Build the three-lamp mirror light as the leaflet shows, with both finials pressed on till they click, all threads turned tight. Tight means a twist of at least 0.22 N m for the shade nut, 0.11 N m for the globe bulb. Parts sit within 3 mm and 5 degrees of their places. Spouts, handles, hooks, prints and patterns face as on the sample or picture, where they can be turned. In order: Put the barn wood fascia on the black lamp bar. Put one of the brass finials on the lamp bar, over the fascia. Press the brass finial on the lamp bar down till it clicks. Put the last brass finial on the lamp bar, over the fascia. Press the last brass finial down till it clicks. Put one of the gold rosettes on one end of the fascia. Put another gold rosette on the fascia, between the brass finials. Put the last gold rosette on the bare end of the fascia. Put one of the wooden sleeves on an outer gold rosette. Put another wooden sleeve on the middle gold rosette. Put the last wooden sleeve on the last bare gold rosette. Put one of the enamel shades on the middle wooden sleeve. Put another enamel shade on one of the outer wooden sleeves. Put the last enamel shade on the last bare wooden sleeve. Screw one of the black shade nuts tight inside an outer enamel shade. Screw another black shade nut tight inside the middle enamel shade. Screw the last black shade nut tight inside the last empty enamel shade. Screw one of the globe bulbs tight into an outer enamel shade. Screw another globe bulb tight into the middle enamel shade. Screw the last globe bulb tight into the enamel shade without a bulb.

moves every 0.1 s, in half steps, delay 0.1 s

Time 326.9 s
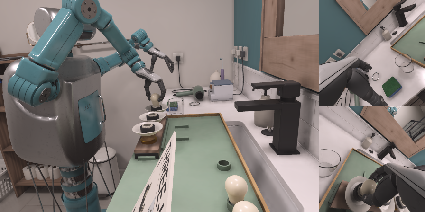C516 R490556475500600501584501446037t514520624i523572625m506572625e440465434 L500536544500600500401500513096t515512623i521394624m504394625e437515603

R499496503500538500500e528526507
R501496502500538500500e526526508
R501496502500538500500e526528508
R501496502498538501500e526530508
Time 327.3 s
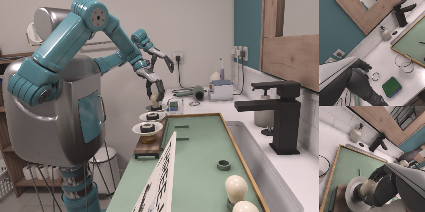C516 R491556475500600501566501425037t513520624i524572625m506572625e446471436 L500536544500600500401500513096t515512623i521394624m504394625e437515603

R499496503498538501500e526532508
R499496503500538500500e526532505
R500496500500532500500t507521495m500488496
R500496500500522500500e514520503
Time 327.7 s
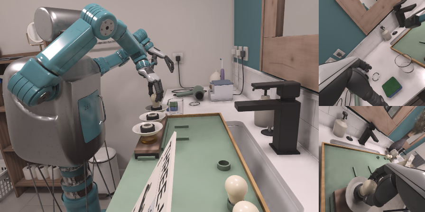C516 R491556475500600501544501410037t512521624i524572625m506572625e451477437 L500536544500600500401500513096t515512623i521394624m504394625e437515603

R498496501500516500500
R500496500500514500500t509521495m499488496
R500500500500496500500
R498500501500490500500
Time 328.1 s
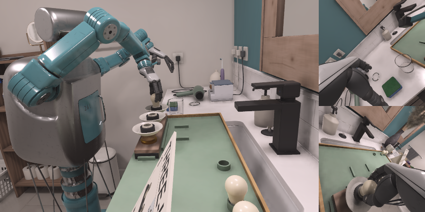C516 R491556475500600501535500406036t512520624i524571625m507573625e453480438 L500536544500600500401500513096t515512623i521394624m504394625e437515603

hold
R500500500
hold
R500500500500504500500
R498500501500512500500
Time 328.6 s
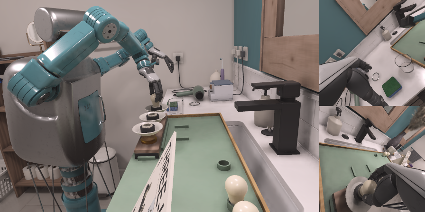C516 R491556475500600501539501408036t514520624i524571625m507572625e453480437 L500536544500600500401500513096t515512623i521394624m504394625e437515603

R498500501498512501500
R498500501498508501500
hold
R497500499500502500500
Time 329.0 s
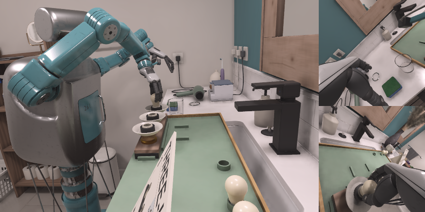C516 R491556475500600500534500406036t514521624i524571625m507573625e454481438 L500536544500600500401500513096t515512623i521394624m504394625e437515603

Rt508521495
hold
Rt504511498i499495499m499494498e507506496
R498500501500500500500t499500500i500499500m500499500
Rt500499500i500501500m500501500e507506493
